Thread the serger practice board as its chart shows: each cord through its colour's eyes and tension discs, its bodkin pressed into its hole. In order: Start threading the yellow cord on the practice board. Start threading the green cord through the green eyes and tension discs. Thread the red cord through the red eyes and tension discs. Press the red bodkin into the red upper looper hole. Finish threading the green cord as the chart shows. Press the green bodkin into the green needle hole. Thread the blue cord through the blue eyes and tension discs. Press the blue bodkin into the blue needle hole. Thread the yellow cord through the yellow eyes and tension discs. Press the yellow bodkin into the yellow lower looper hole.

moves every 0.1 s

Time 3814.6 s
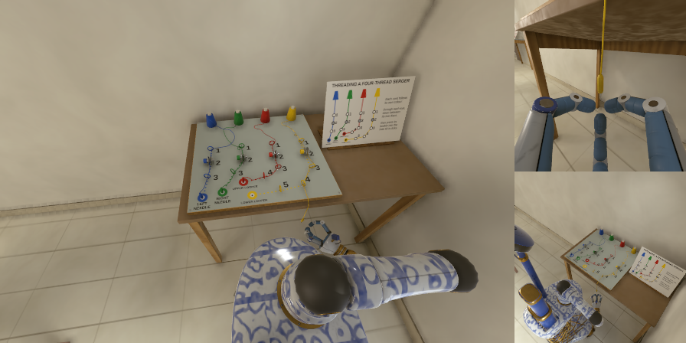C551 R556708330427499568560546566015t500484632i513508631m487508631e616631271 E494551

R495506505506501505500t500500501i501500501m499500501
R496504504504500503500
R497502503
hold
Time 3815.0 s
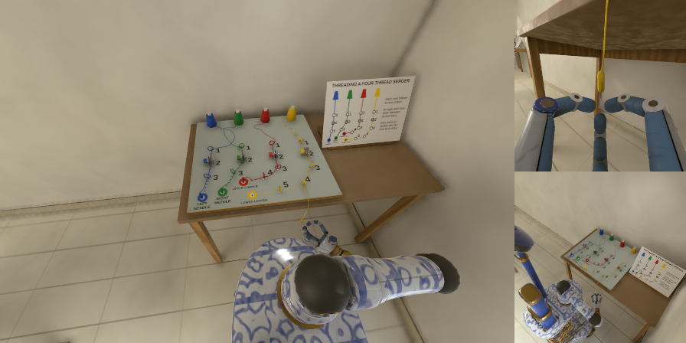C551 R554710332427490568558545568015t500484633i513508632m487508632e614639271 E494551

hold
hold
hold
hold
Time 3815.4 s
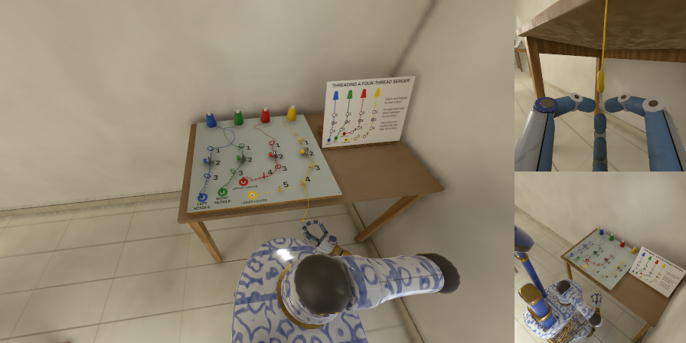C551 R554710332427491568558545568016t500484633i514508632m486508632e615638271 E494551

hold
hold
hold
hold
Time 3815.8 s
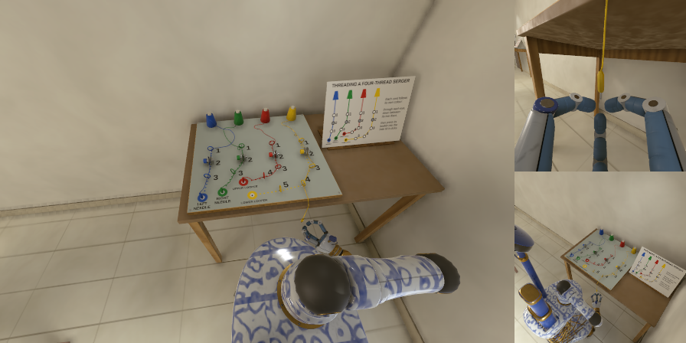C551 R554710332427491568558545568016t500484633i514508632m486508632e615638271 E494551

hold
hold
R499499501
R498499502
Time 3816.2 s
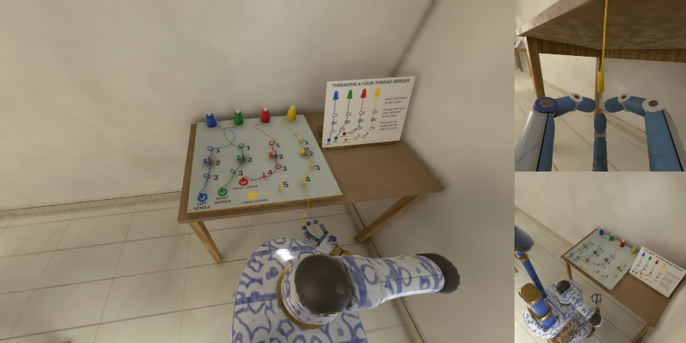C551 R554710333427491568558545568016t500484633i514508632m486508632e615638271 E494551

R497500503
R496499504
R496499504
R496499504
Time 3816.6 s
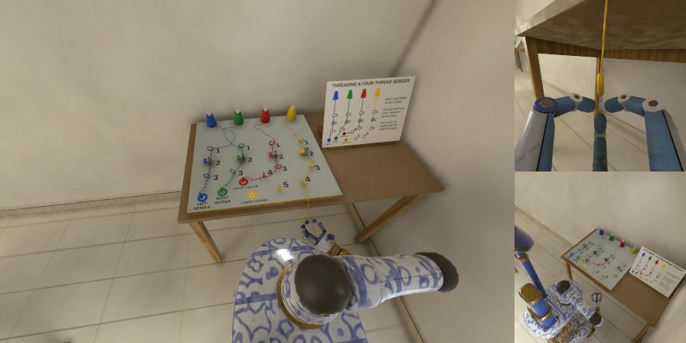C551 R552710334427491568558545568016t500484633i514508632m486508632e614639272 E494551

R496499504
R497499503
R497499502
R497499502
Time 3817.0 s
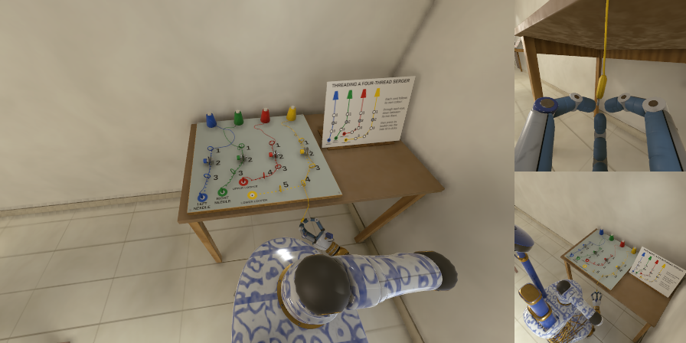C551 R551709335427491568558545568016t500484633i514508632m486508632e614639273 E494551

R498499502
R499499502
hold
hold
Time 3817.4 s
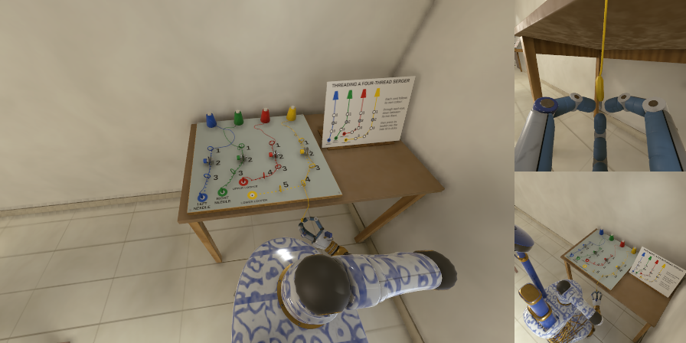C551 R550709336427491568558545568016t500484633i514508632m486508632e614639273 E494551

hold
Rt500502499i497499499m503499499
Rt500501500i499500500m501500500
Rt500502499i498499499m502499499
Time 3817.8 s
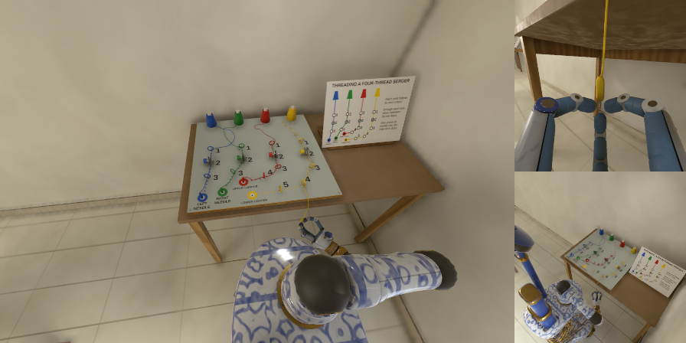C551 R550709336427491568558545568013t500485632i512507632m488507632e614639273 E494551

Rt500500501i500500501m500500501
hold
hold
hold
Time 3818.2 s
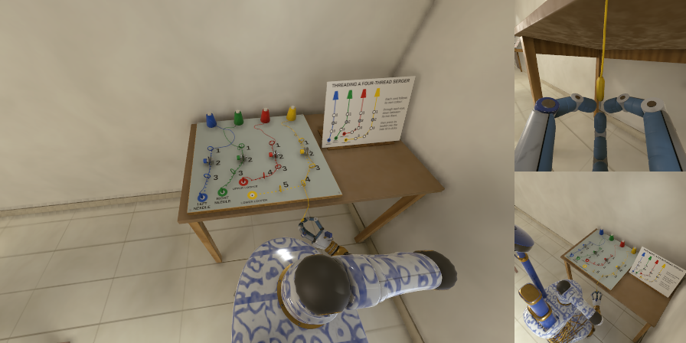C551 R550709336427491568558545568013t500485633i512507633m488507633e614639273 E494551

hold
hold
R499500500
hold
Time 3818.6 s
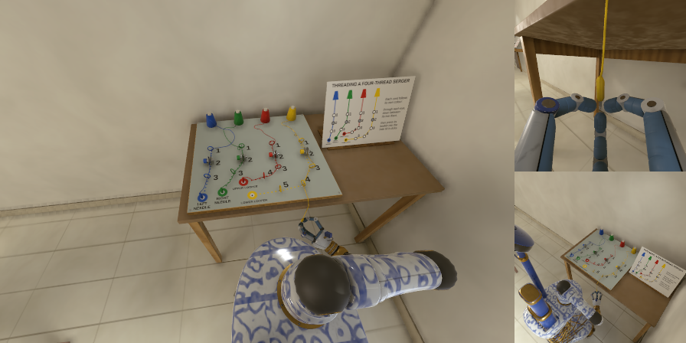C551 R550709336427491568558545568013t500485633i512507633m488507633e614639273 E494551

R499500500
hold
hold
hold
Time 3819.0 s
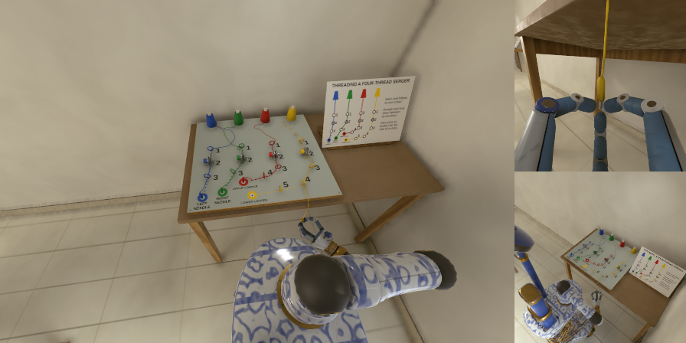C551 R550709336427491568558545568013t500485633i512507633m488507633e614639273 E494551

hold
hold
hold
R501500500
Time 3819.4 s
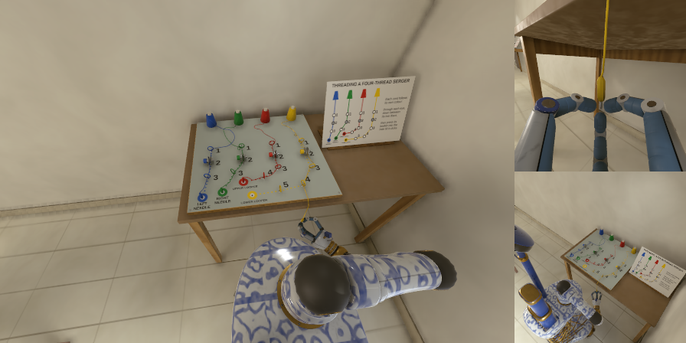C551 R550709336427491568558545568013t500485633i512507633m488507633e614639273 E494551

hold
hold
hold
hold
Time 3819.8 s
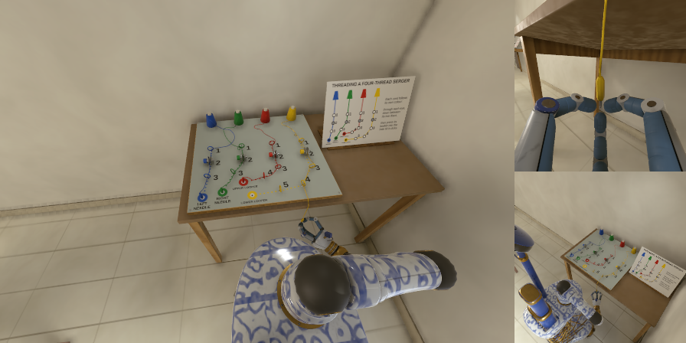C551 R550709336427491568558545568013t500485633i512507633m488507633e614639273 E494551

hold
hold
hold
hold
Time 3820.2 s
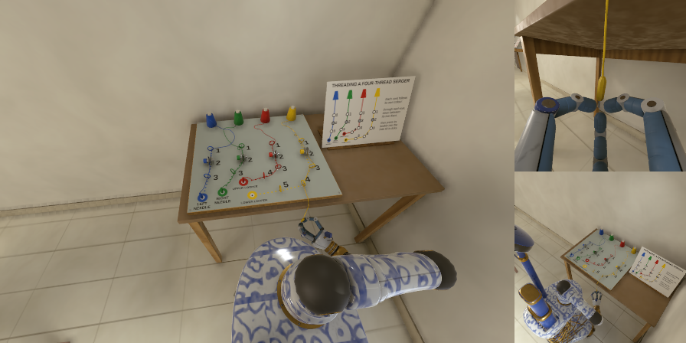C551 R550709336427491568558545568013t500485633i512507633m488507633e614639273 E494551

hold
hold
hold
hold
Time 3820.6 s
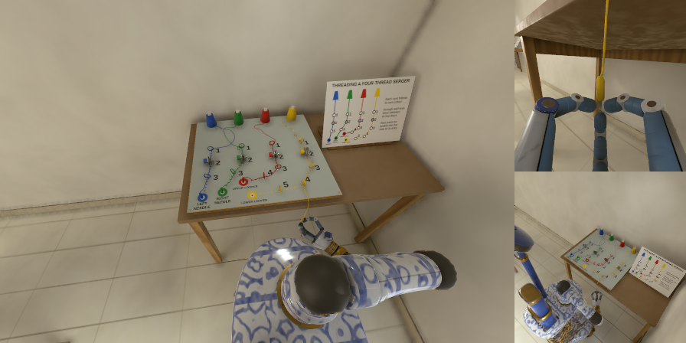C551 R550709336427491568558545568013t500485633i512507633m488507633e614639273 E494551

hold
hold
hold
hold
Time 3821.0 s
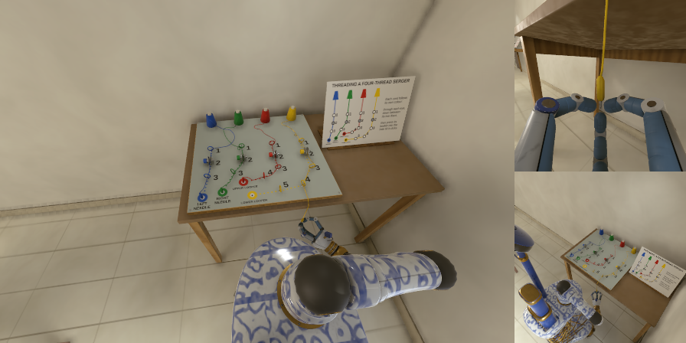C551 R550709336427491568558545568013t500485633i512507633m488507633e614639273 E494551

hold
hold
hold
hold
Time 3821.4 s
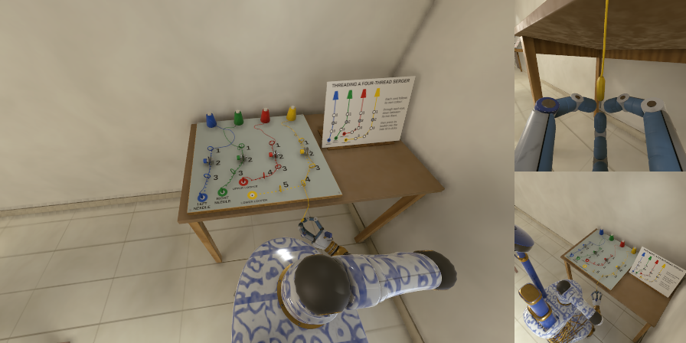C551 R550709336427491568558545568013t500485633i512507633m488507633e614639273 E494551

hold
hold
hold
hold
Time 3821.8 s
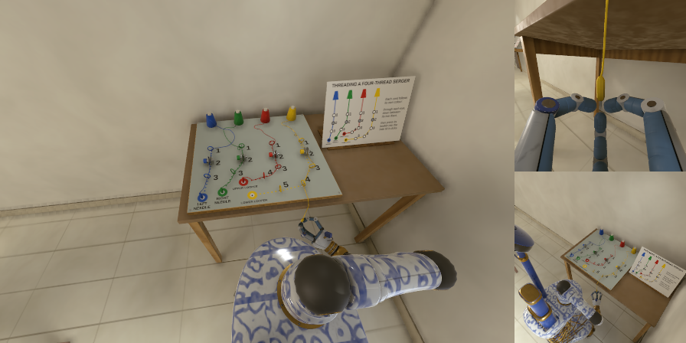C551 R550709336427491568558545568013t500485633i512507633m488507633e614639273 E494551

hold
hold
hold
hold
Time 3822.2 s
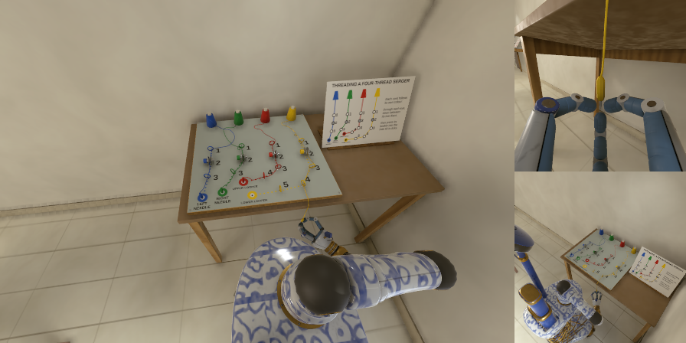C551 R550709336427491568558545568013t500485633i512507633m488507633e614639273 E494551

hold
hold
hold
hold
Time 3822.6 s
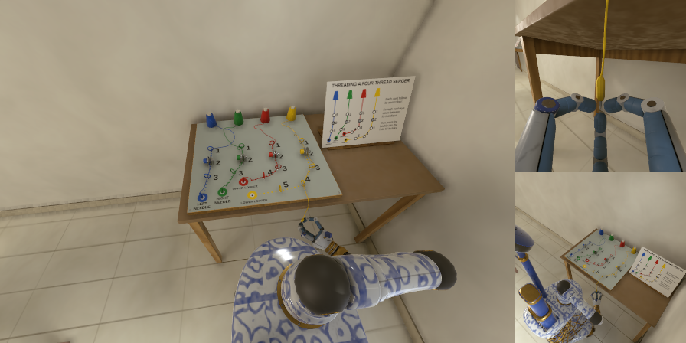C551 R550709336427491568558545568013t500485633i512507633m488507633e614639273 E494551

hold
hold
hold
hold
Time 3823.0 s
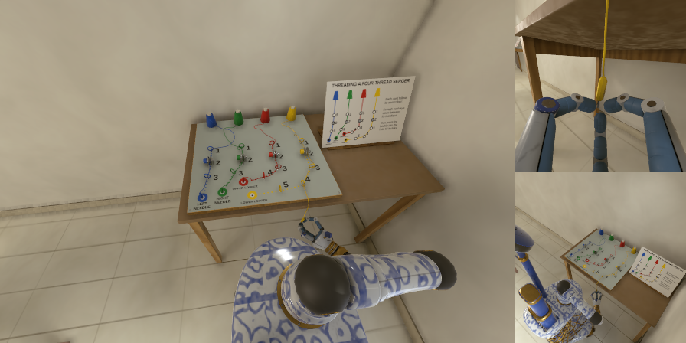C551 R550709336427491568558545568013t500485633i512507633m488507633e614639273 E494551

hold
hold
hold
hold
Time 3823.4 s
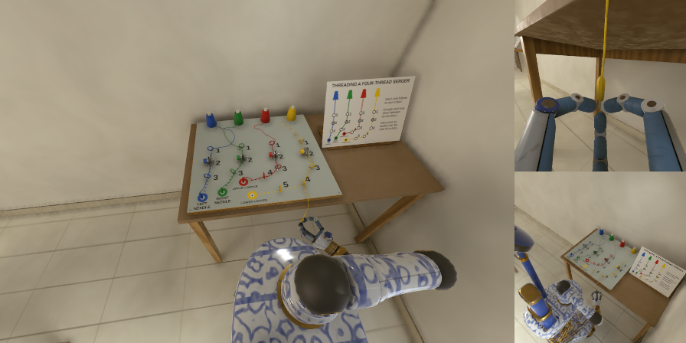C551 R550709336427491568558545568013t500485633i512507633m488507633e614639273 E494551

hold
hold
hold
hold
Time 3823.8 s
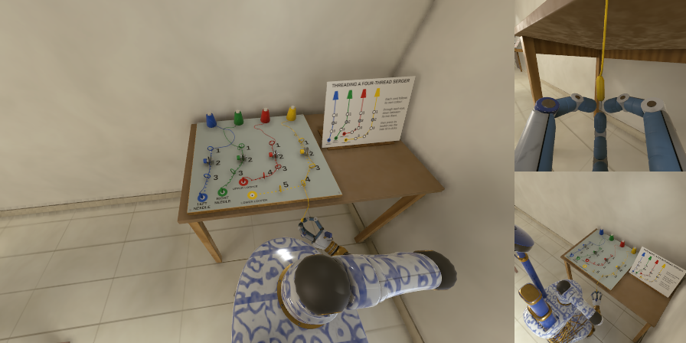C551 R550709336427491568558545568013t500485633i512507633m488507633e614639273 E494551

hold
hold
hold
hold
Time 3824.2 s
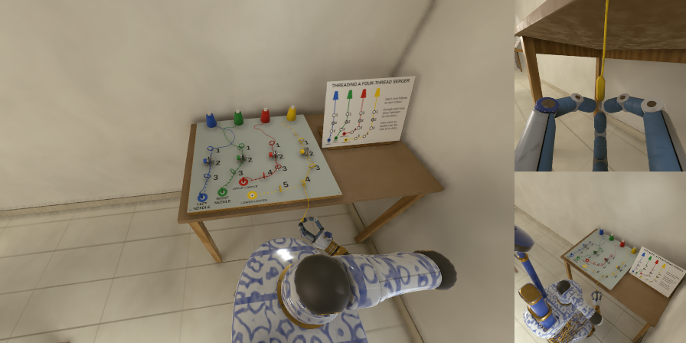C551 R550709336427491568558545568013t500485633i512507633m488507633e614639273 E494551

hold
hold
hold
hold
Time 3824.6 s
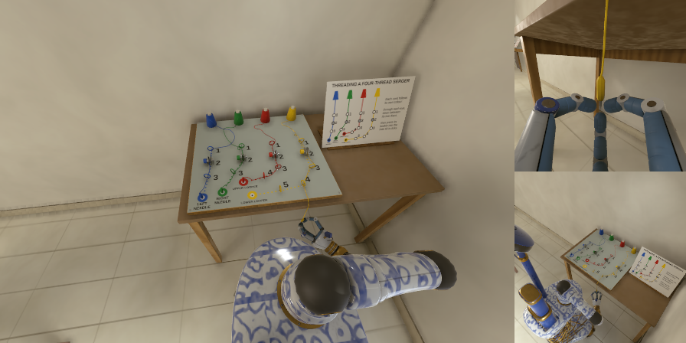C551 R550709336427491568558545568013t500485633i512507633m488507633e614639273 E494551

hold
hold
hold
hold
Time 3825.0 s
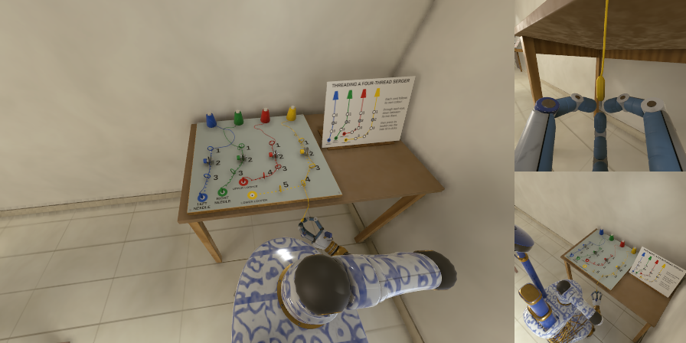C551 R550709336427491568558545568013t500485633i512507633m488507633e614639273 E494551

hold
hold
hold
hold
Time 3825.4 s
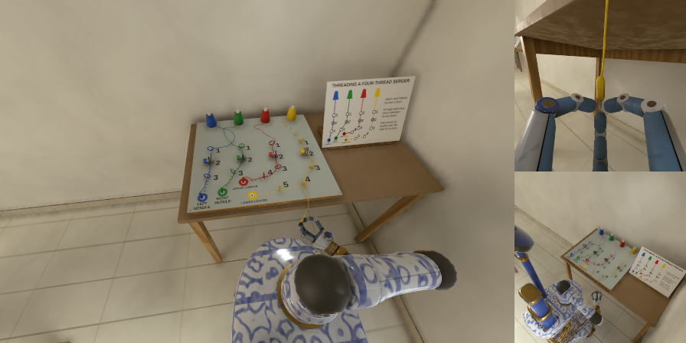C551 R550709336427491568558545568013t500485633i512507633m488507633e614639273 E494551

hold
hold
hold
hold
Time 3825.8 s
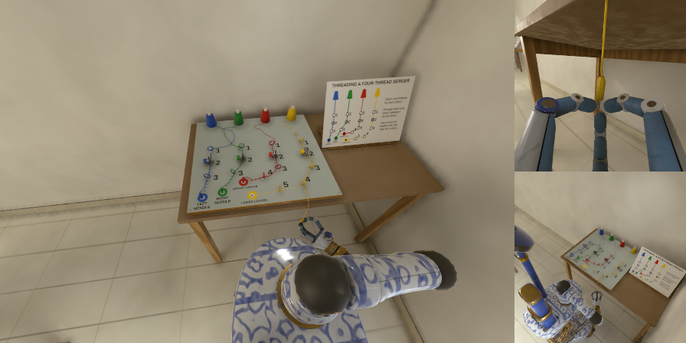C551 R550709336427491568558545568013t500485633i512507633m488507633e614639273 E494551

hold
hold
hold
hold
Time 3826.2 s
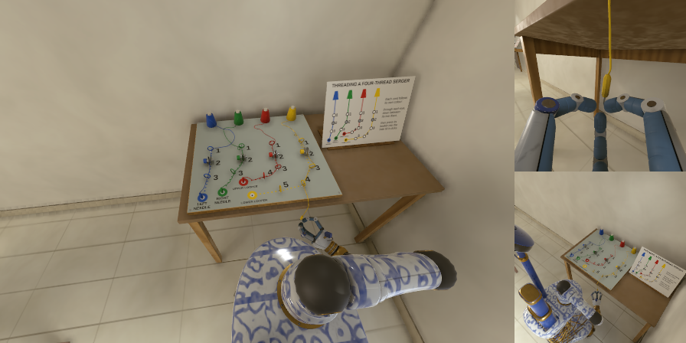C551 R550709336427491568558545568013t500485633i512507633m488507633e614639273 E494551

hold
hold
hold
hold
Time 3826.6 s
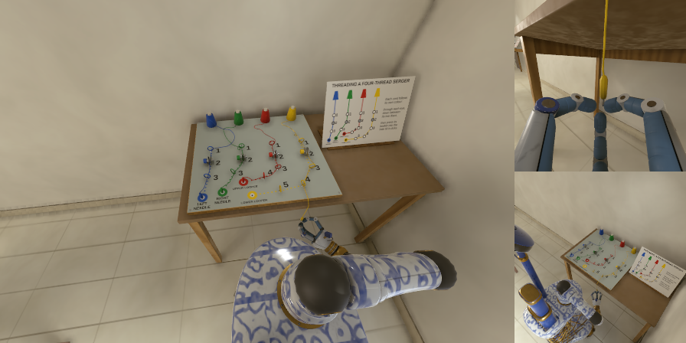C551 R550709336427491568558545568013t500485633i512507633m488507633e614639273 E494551

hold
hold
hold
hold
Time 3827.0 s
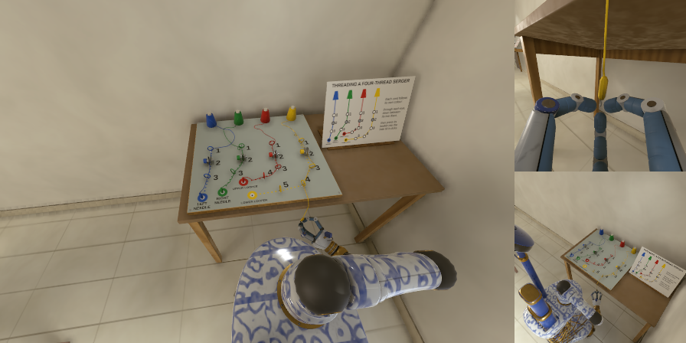C551 R550709336427491568558545568013t500485633i512507633m488507633e614639273 E494551

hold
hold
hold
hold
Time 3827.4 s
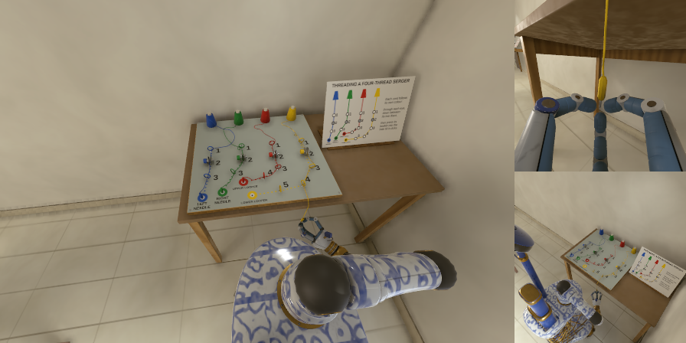C551 R550709336427491568558545568013t500485633i512507633m488507633e614639273 E494551

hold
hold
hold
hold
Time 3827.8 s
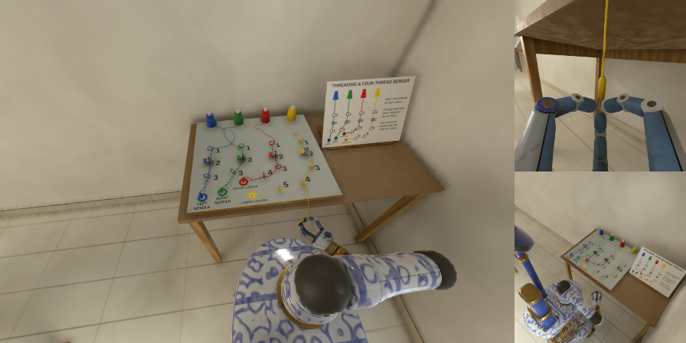C551 R550709336427491568558545568013t500485633i512507633m488507633e614639273 E494551

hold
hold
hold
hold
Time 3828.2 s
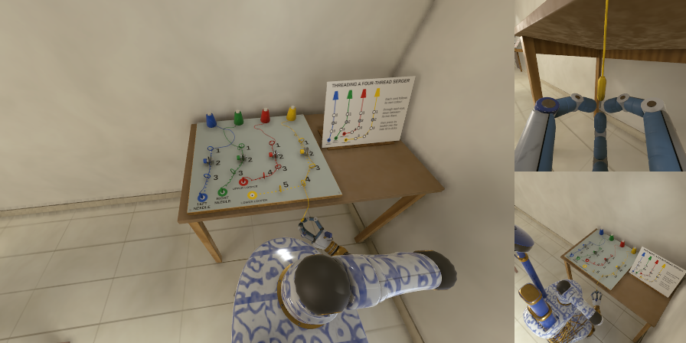C551 R550709336427491568558545568013t500485633i512507633m488507633e614639273 E494551

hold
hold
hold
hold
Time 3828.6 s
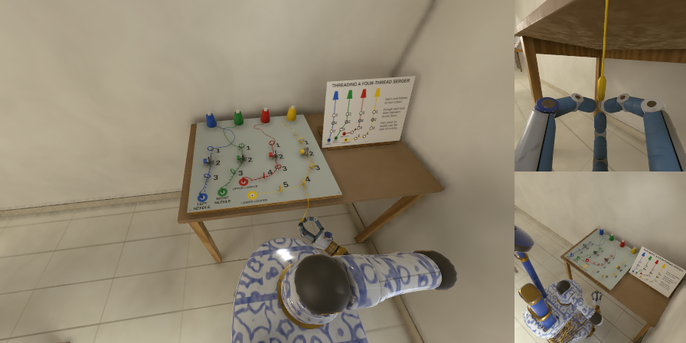C551 R550709336427491568558545568013t500485633i512507633m488507633e614639273 E494551

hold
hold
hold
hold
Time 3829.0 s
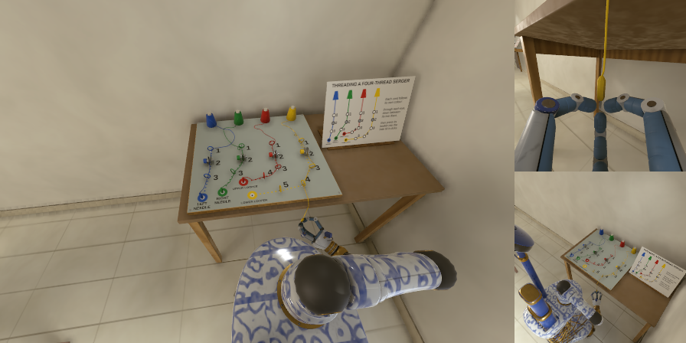C551 R550709336427491568558545568013t500485633i512507633m488507633e614639273 E494551

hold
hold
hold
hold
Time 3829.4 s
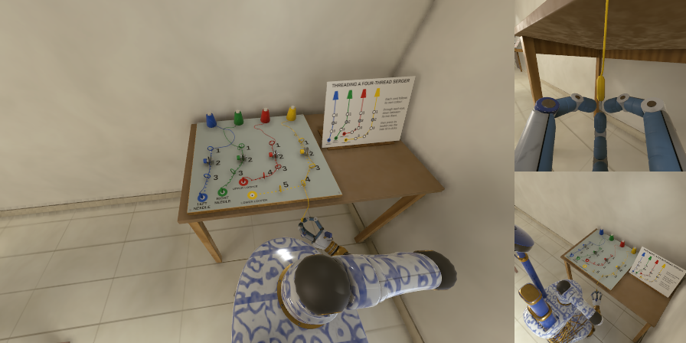C551 R550709336427491568558545568013t500485633i512507633m488507633e614639273 E494551

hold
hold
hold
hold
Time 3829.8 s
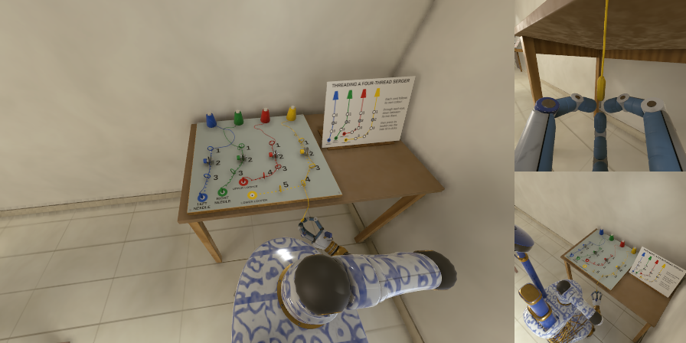C551 R550709336427491568558545568013t500485633i512507633m488507633e614639273 E494551

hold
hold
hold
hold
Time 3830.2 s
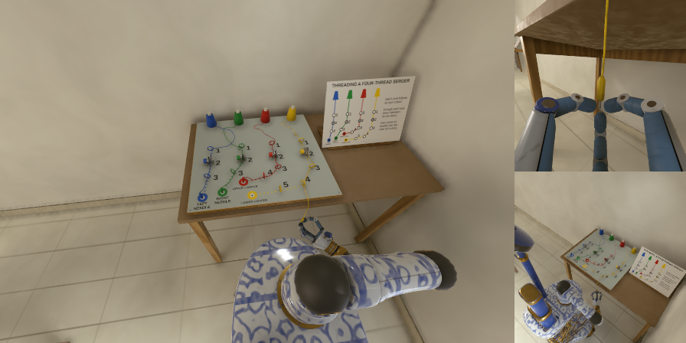C551 R550709336427491568558545568013t500485633i512507633m488507633e614639273 E494551

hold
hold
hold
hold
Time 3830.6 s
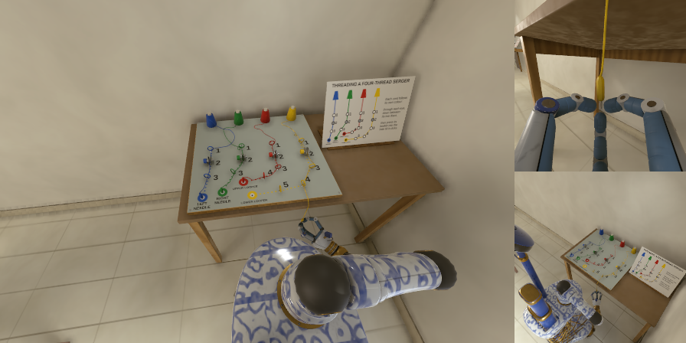C551 R550709336427491568558545568013t500485633i512507633m488507633e614639273 E494551

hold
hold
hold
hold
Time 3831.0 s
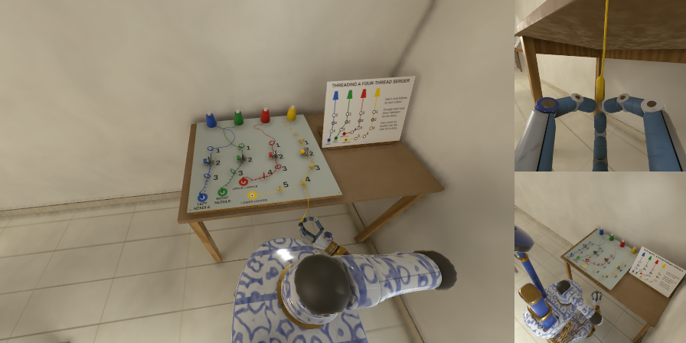C551 R550709336427491568558545568013t500485633i512507633m488507633e614639273 E494551

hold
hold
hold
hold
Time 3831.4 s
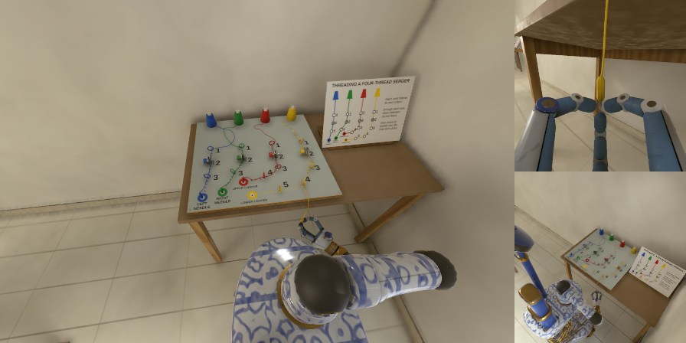C551 R550709336427491568558545568013t500485633i512507633m488507633e614639273 E494551

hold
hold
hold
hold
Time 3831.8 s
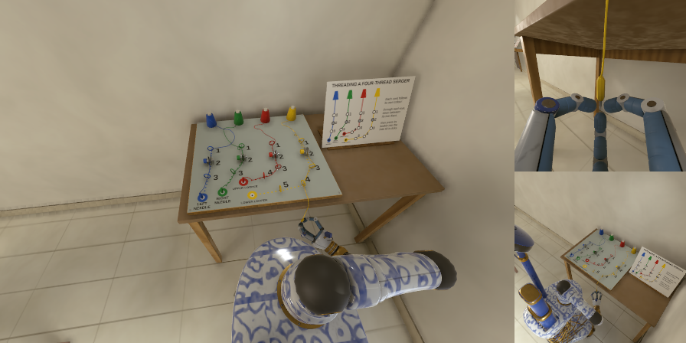C551 R550709336427491568558545568013t500485633i512507633m488507633e614639273 E494551

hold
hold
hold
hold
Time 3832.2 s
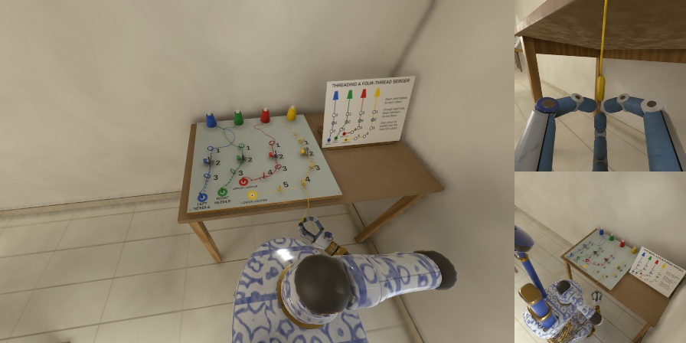C551 R550709336427491568558545568013t500485633i512507633m488507633e614639273 E494551

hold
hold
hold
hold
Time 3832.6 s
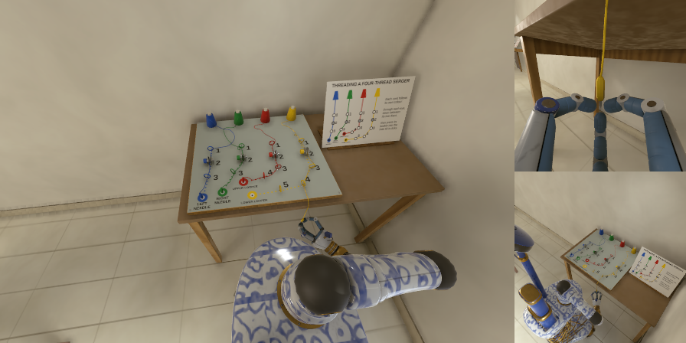C551 R550709336427491568558545568013t500485633i512507633m488507633e614639273 E494551

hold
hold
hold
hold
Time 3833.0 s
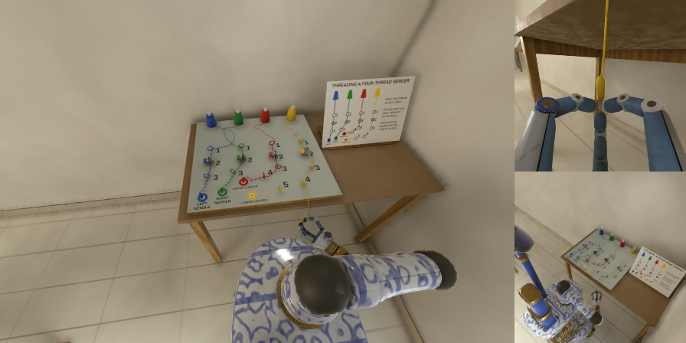C551 R550709336427491568558545568013t500485633i512507633m488507633e614639273 E494551

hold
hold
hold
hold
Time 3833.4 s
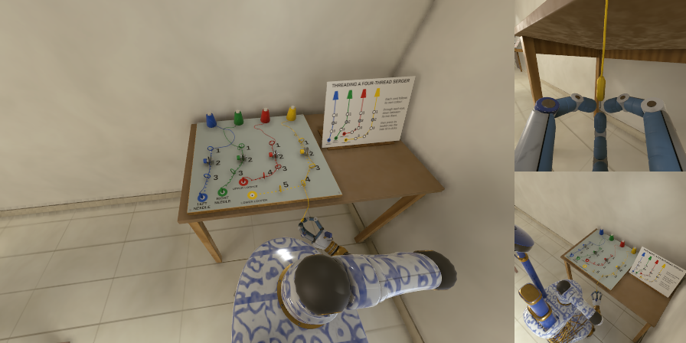C551 R550709336427491568558545568013t500485633i512507633m488507633e614639273 E494551

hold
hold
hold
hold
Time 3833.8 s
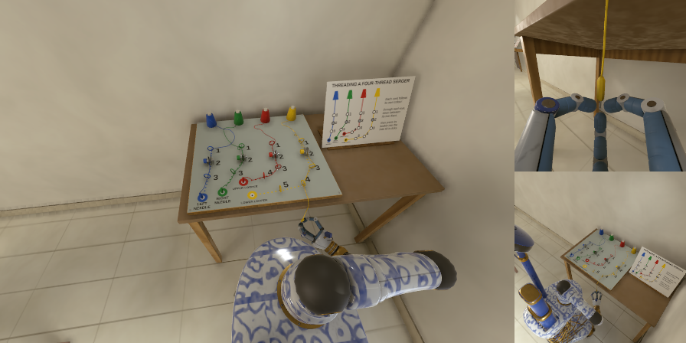C551 R550709336427491568558545568013t500485633i512507633m488507633e614639273 E494551

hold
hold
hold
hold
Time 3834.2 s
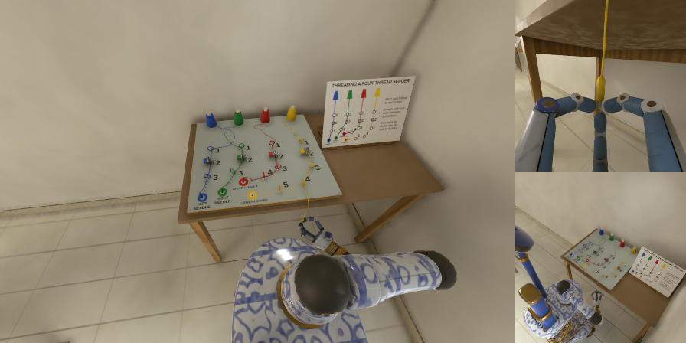C551 R550709336427491568558545568013t500485633i512507633m488507633e614639273 E494551

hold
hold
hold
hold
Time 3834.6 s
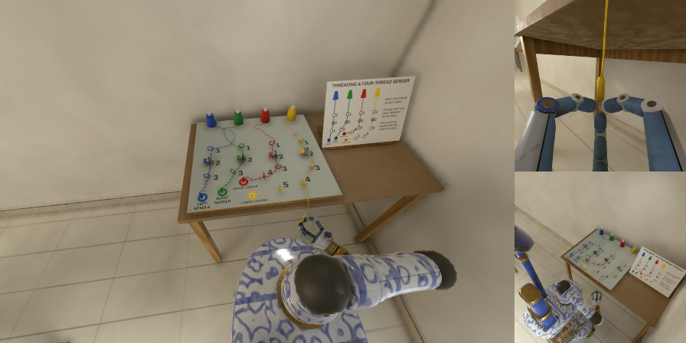C551 R550709336427491568558545568013t500485633i512507633m488507633e614639273 E494551

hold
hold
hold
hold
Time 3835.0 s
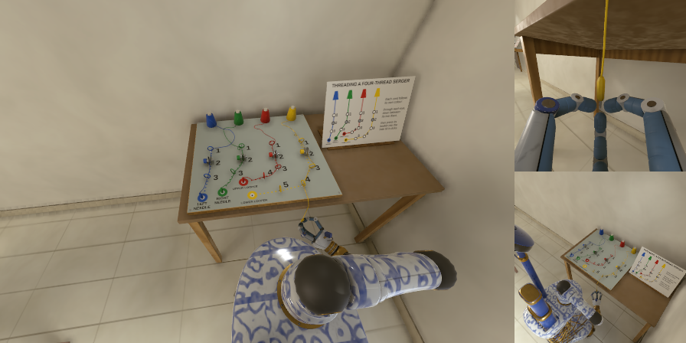C551 R550709336427491568558545568013t500485633i512507633m488507633e614639273 E494551

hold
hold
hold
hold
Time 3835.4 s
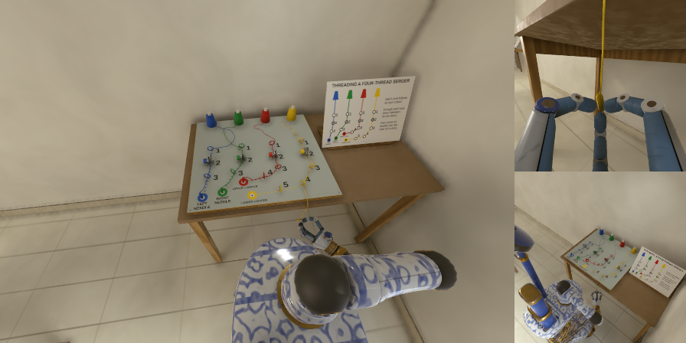C551 R550709336427491568558545568013t500485633i512507633m488507633e614639273 E494551

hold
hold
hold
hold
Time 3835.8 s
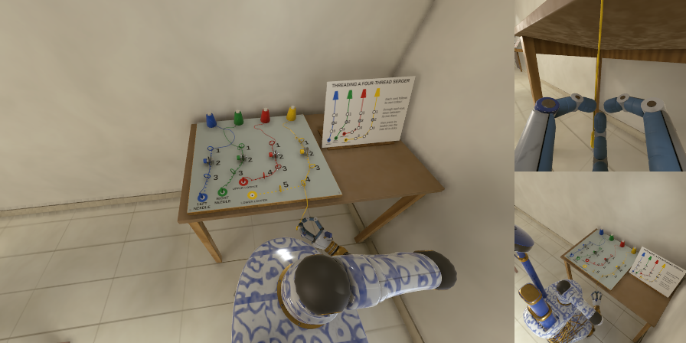C551 R550709336427491568558545568013t500485633i512507633m488507633e614639273 E494551

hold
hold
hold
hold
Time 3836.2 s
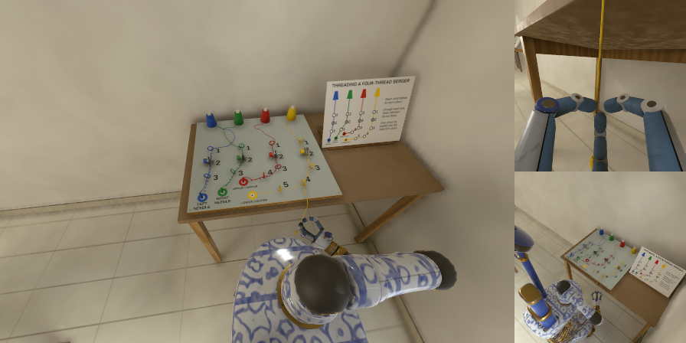C551 R550709336427491568558545568013t500485633i512507633m488507633e614639273 E494551

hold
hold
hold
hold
